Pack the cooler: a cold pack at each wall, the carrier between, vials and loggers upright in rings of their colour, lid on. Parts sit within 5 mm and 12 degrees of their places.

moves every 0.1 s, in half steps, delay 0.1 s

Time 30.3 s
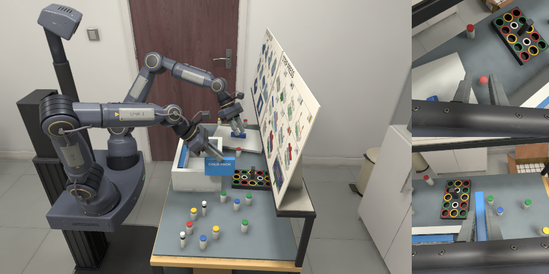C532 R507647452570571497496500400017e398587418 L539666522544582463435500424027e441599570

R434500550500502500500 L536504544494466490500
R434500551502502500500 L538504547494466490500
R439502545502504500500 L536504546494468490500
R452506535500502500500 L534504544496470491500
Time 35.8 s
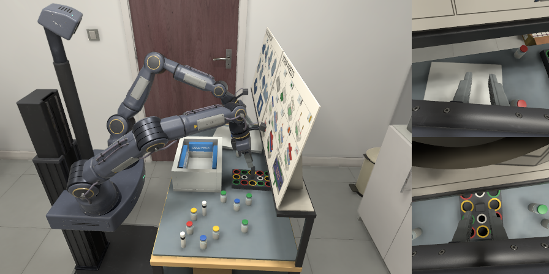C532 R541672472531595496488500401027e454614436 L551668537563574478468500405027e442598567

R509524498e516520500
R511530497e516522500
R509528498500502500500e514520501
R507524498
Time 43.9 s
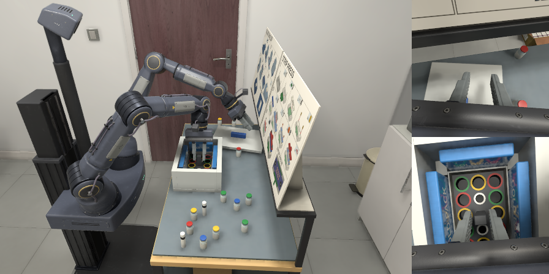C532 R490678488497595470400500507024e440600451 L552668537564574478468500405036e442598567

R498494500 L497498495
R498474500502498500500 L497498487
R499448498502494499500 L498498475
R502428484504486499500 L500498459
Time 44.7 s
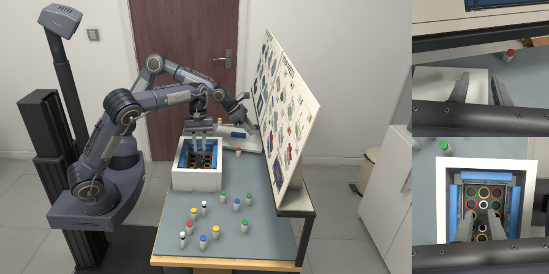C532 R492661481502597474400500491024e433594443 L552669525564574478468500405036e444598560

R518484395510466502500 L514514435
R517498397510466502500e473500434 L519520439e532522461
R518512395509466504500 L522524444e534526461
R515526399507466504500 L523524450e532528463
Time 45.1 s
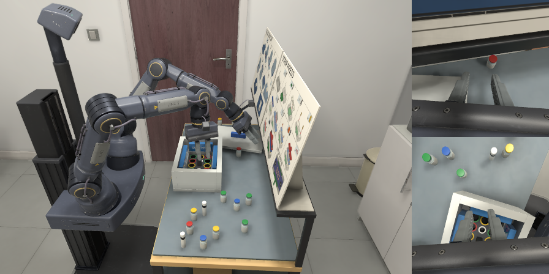C532 R496657456506599484407500463024e424593424 L556673510564574478468500405036e451602548

R515536399507466504500 L523524458
R514540402507468504500 L517518471
R514542402507468506500 L513514481
R513542404507468506500 L506506491
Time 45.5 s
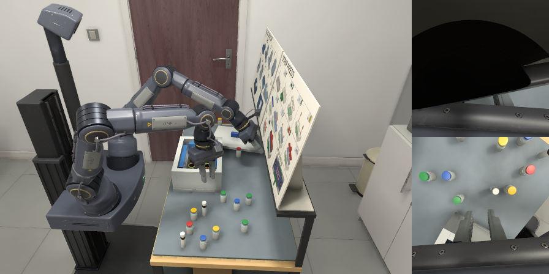C532 R500666434506600492419500442024e422595415 L561678502564574479468500405036e456607542

R513542404507468506500
R513542406507468506500
R513540406505470505500
R511534424503476505500
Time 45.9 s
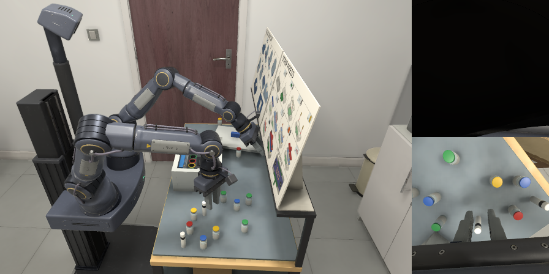C532 R503675412502600498435500424024e425601408 L562678501564574478468500405036e456607542

R507524446503482505500
R503510472501490502500
hold
hold
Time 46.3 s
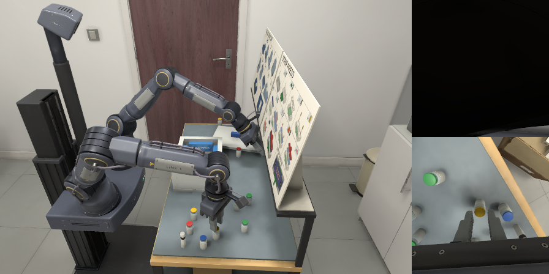C532 R504680402499600501444500417024e428604405 L562678501564574478468500405036e456607542

hold
R498498501
hold
R497498503
L499498504
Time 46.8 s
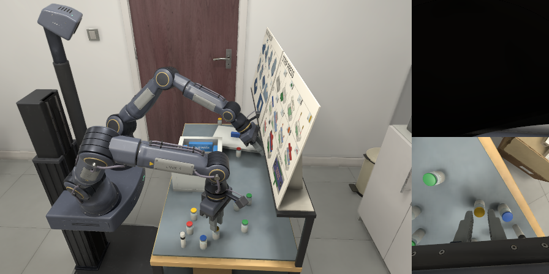C532 R504680402500600500444500417024e428604405 L562678501564574478468500405036e456607542

R499498504
hold
hold
hold
L507506504
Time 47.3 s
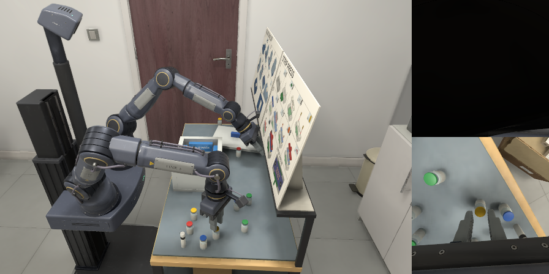C532 R504680403500600500444500417024e428604405 L562678501564574478468500405036e456607542

R498498501 L517516504
L522522503500500502500
L519518499
L515516498
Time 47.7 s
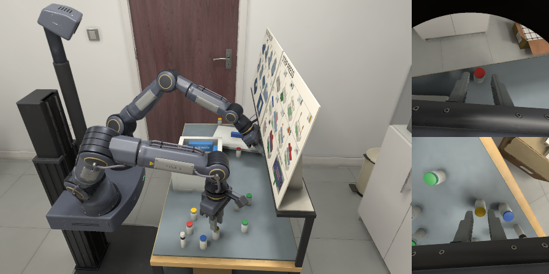C532 R504680403500600500444500417024e428604405 L566682501563575478468500405036e461612542

L513514497
L507508498
hold
hold
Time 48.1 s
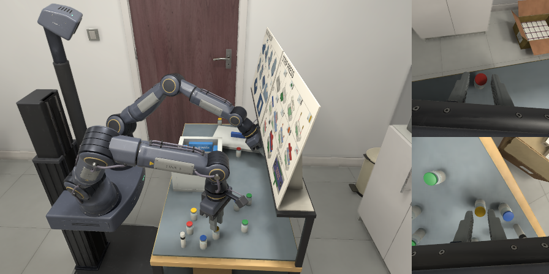C532 R504680403500600500444500417024e428604405 L568685501563575478468500405036e462614541

hold
L498500501500500500464
hold
hold
hold
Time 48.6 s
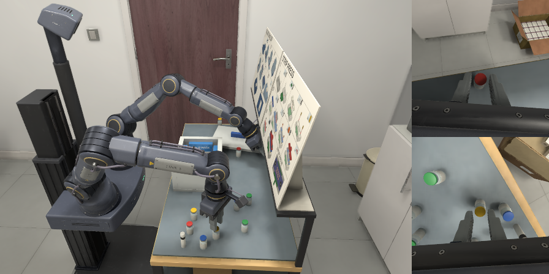C532 R504680403500600500444500417024e428604405 L568685501563575478468500405020e462614541

hold
hold
L498494501
L489482501500498500500
L477468501500496500500
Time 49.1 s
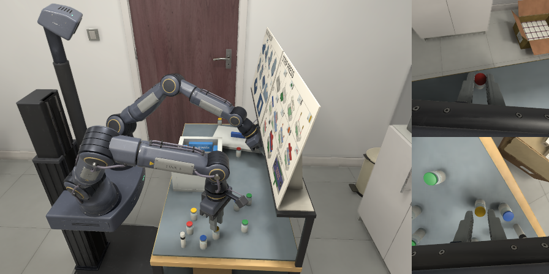C532 R504680403500600500444500417024e428604405 L568684501563575479468500405019e461613541

L452458502500494500500
L428452507500490500500
L414448507500488500500
L410448506500488500500
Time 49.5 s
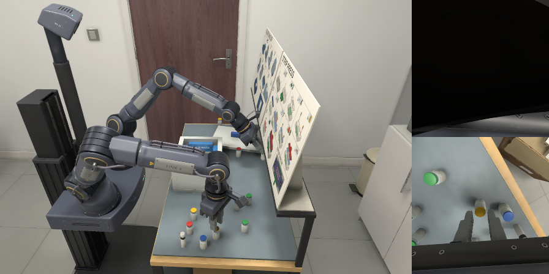C532 R504680403500600500444500417024e428604405 L556675501564574482473500404019e449600540

L408446506500486500500
L410448506500486500500
L406452505500486500500
L403458507501486502500
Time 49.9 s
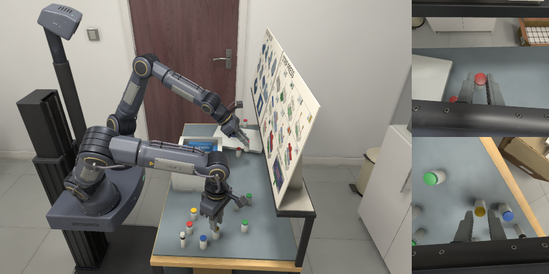C532 R504680403499600500444500417024e428604405 L537664502566574488483500401019e429589539

L402464506501486502500
L402470506500486500500
L410478506500488500500
L424488506500490500500
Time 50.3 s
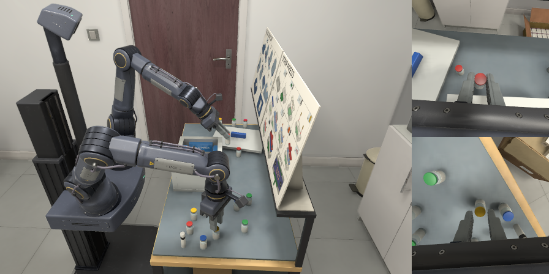C532 R504680403499600500444500417024e428604405 L516657503567574495493499400019e412583544

L431512505502490500500
L437536505502490500500
L454548503
L473554501500496500500
